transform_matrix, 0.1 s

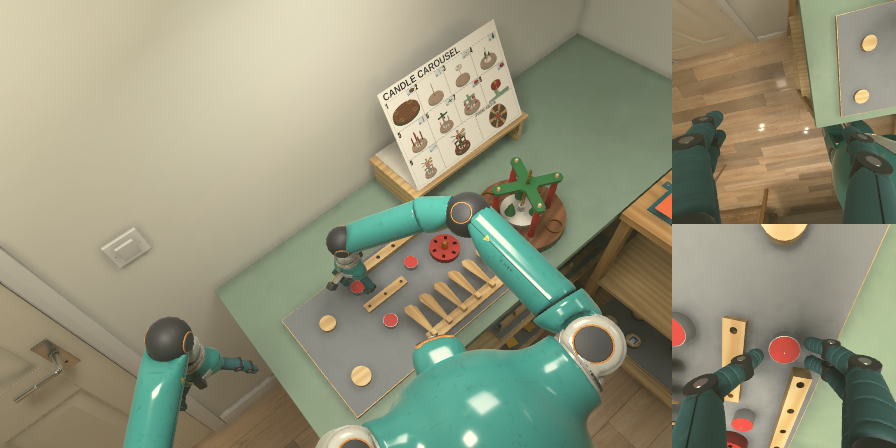R 487 54 45, 2 -6 -100, 86 51 -1, 44, tips 0 -31 145, 12 30 147, -12 30 147. L 270 418 314, 1 1 -100, 0 -100 -1, 126, tips 0 75 145, 12 -74 147, -12 -74 147. Base. Camera -161 193 1286, 56 -11 -82, -38 -92 -14
right matrix: -0.509 0.860 0.023 0.487 0.859 0.510 -0.056 0.054 -0.060 -0.009 -0.998 0.045; gripper: 0.044; thumb: 0.000 -0.031 0.145; index: 0.012 0.030 0.147; middle: -0.012 0.030 0.147
left matrix: 1.000 0.000 0.007 0.270 0.000 -1.000 0.007 0.418 0.007 -0.007 -1.000 0.314; gripper: 0.126; thumb: 0.000 0.075 0.145; index: 0.012 -0.074 0.147; middle: -0.012 -0.074 0.147
base: 0.000 0.000 0.000

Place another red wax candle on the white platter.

right matrix: -0.509 0.860 0.024 0.487 0.859 0.510 -0.055 0.054 -0.060 -0.007 -0.998 0.034; gripper: 0.045; middle: -0.012 0.031 0.146
